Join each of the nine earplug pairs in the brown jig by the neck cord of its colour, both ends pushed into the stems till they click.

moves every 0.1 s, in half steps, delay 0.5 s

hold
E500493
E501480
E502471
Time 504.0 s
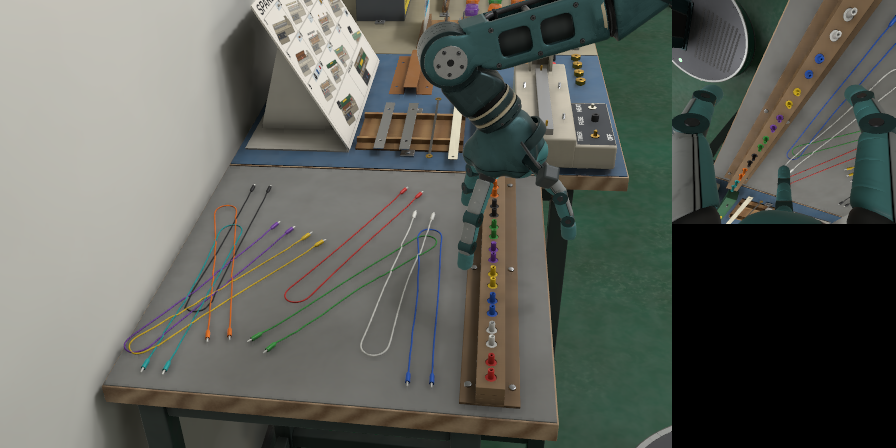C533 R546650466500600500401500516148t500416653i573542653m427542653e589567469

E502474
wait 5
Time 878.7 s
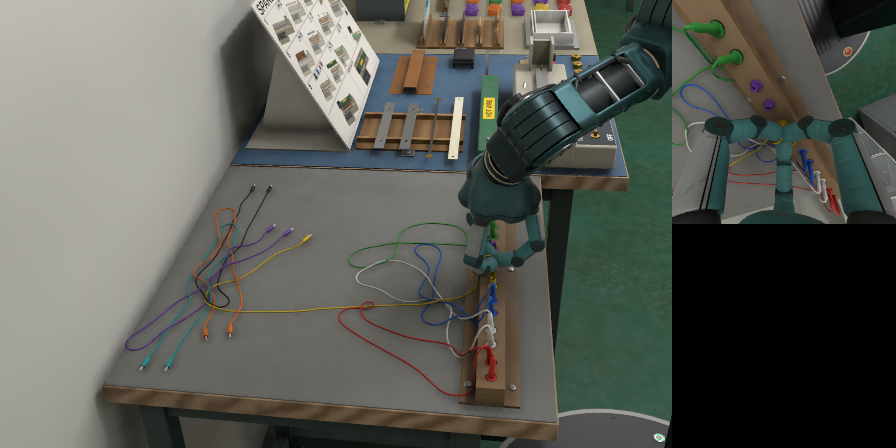C533 R544664464499600500534501406001t500490635i505503634m491505635e601592487

R500502500t500491502i511506502m493504501
R500498500t500490503i513508503m492505502
R500492500t500492502i511506503m491505502
R502474500t500497500i505503501m496502501
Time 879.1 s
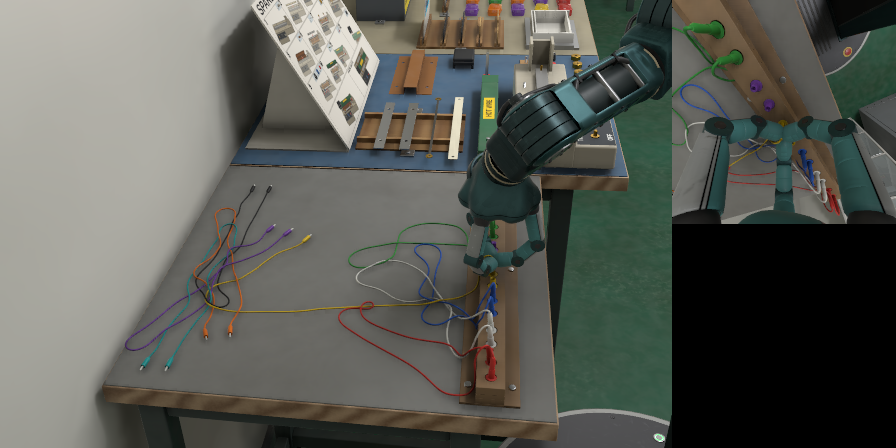C533 R544664464499600500534501406001t500490635i505503635m491505635e601592487

R500454498498502502500i501501500
R483446495497522517500m501500500
R460452490493544532500t500504500i497498500m502499500
R427466486483564545500t500503500i498499500
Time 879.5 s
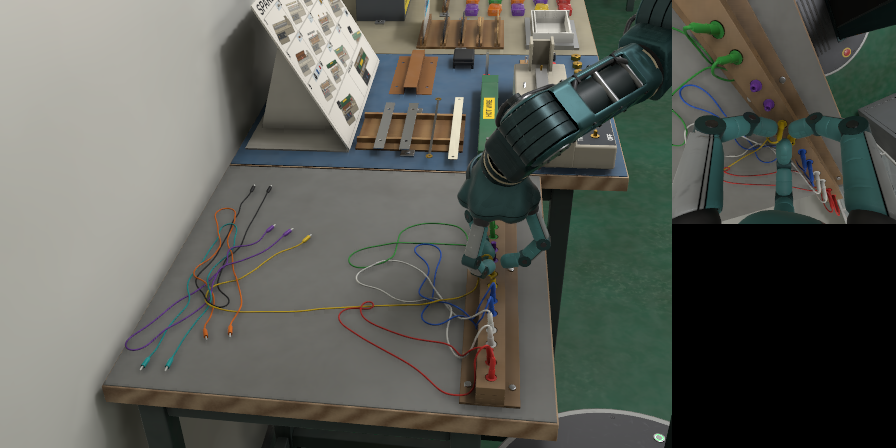C533 R544664464500600500534500406019t500481637i515509636m485509636e601592487

R399482488475578555500t500504498i495497497m505497497
R388488494468584554500t500501500i498499500m502499500
R391486502464584553500t500502499i496498498m503498498
R399484515462586549500t500507496i491495494m509495494
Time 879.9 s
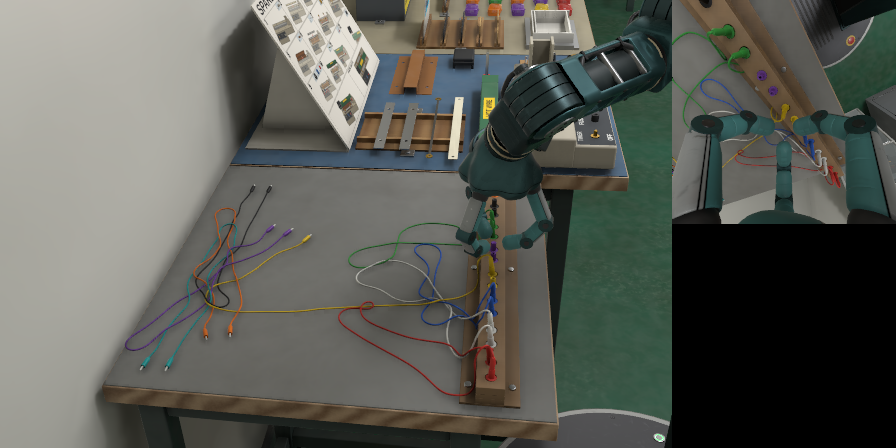C533 R543655463494600499528501404024t500480637i518510637m482510637e602592488

R409482527461590547500t500501500i499499500m501499500
R419478540463592545500t500504498i495497497m505497497
R429476548464590542500t500497503i505503504m496502504
R439478557464590542500
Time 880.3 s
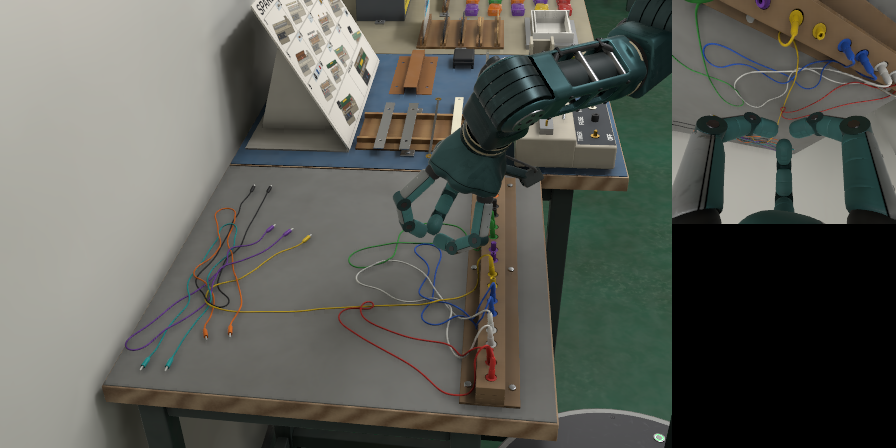C533 R519649461452588497469479407016t500484636i514508636m486508635e598593483

R447482561461590543500
R460488561456588542500
R470492562454586538500
R482498560453588534500
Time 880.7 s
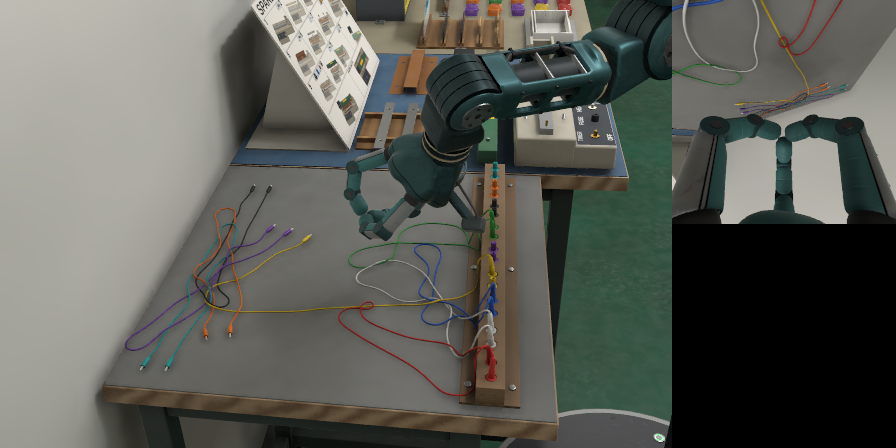C533 R499645468428567517434441454005t500488634i508505633m491505633e590593478

R489504557455590532500
R496508551456592530500
R500512547456592530500
R498516539457592532500
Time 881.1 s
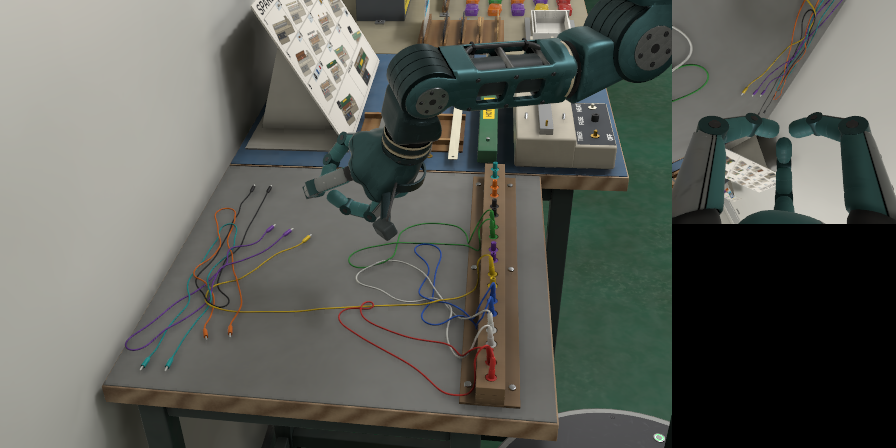C533 R488641482431555547448417520014t500485637i513508636m487507636e583592477

R497516529455590534500
R495518519453588534500
R494520511450588531500
R490520502447588525500
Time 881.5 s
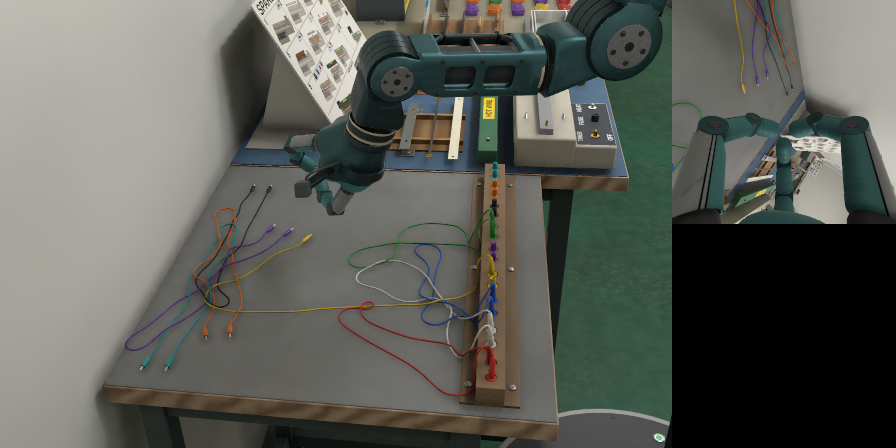C533 R487642495458561567500426567014t500485637i513508636m487507636e577592477

R487520496447588521500
R487526494454584514500
R489530494461574507500
R493536495474548502500
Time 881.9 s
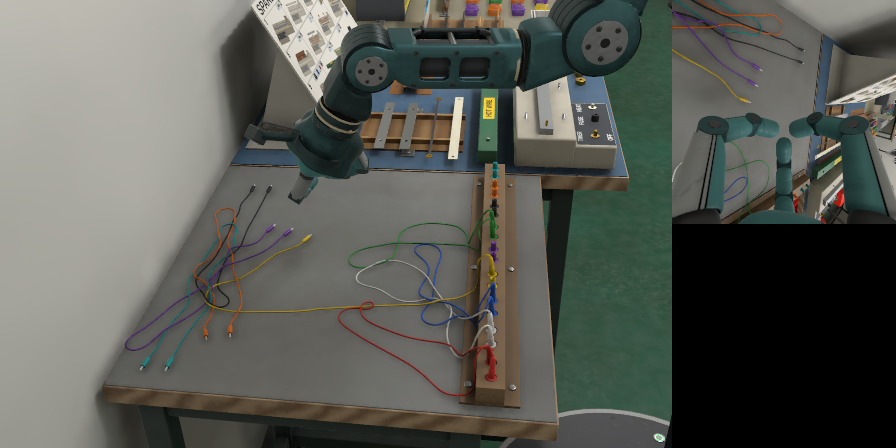C533 R487647501487578562563459566014t500485637i513508636m487507636e572591479

R498540498490522500500
R502526498498508500500
R502508498
hold
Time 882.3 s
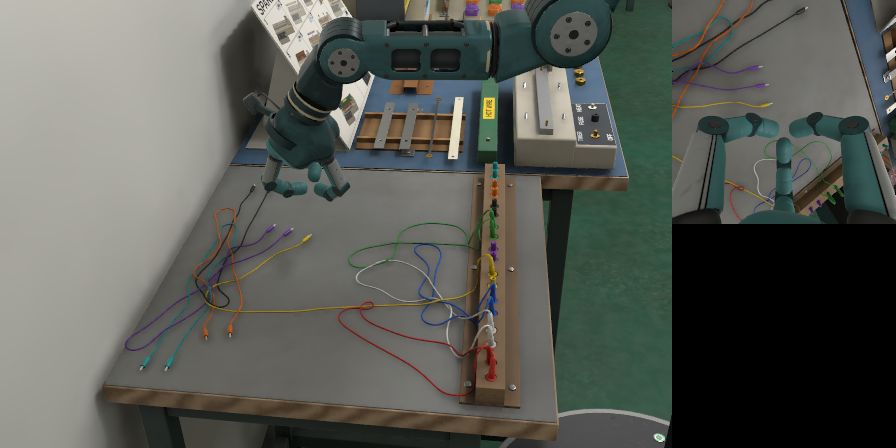C533 R485651500504594535595485528014t500485637i513508636m487507636e565588481

hold
R500504500
R500516500e500516500
R500528500e500532500
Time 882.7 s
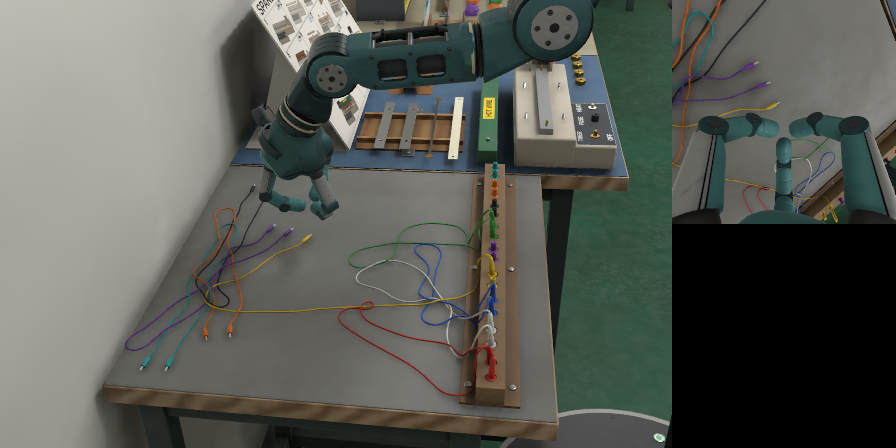C533 R484659498511597522599488506014t500485637i513508636m487507636e560587482

R500532500e500536500
R500520500e500524500
hold
hold
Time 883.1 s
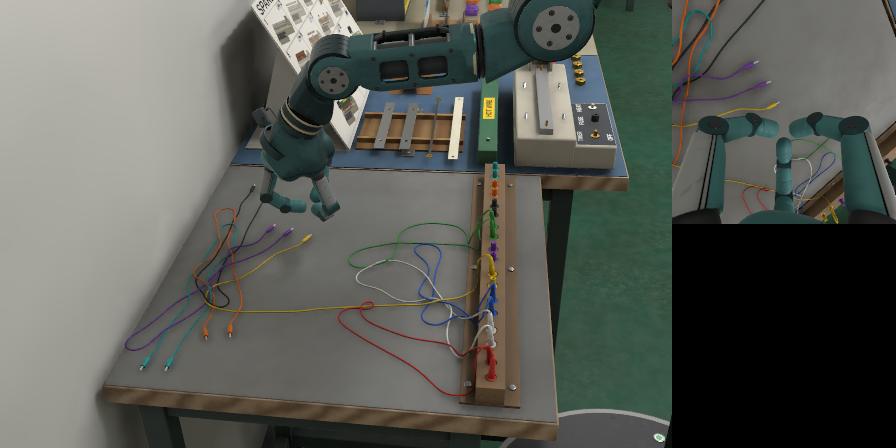C533 R484660498510597522599488507014t500485637i513508636m487507636e560587482

hold
R500502500
hold
R497508505
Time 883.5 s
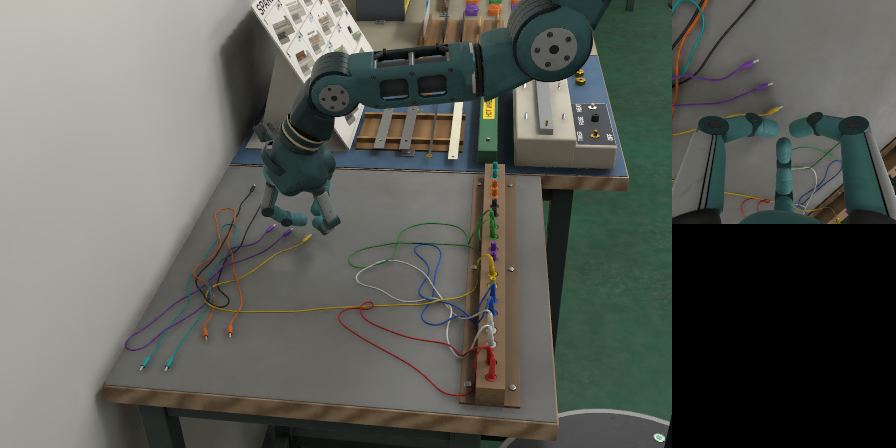C533 R484665498510597522599488507014t500485637i513508636m487507636e560593482

R491524510
R488534512
R488534512
R491530508
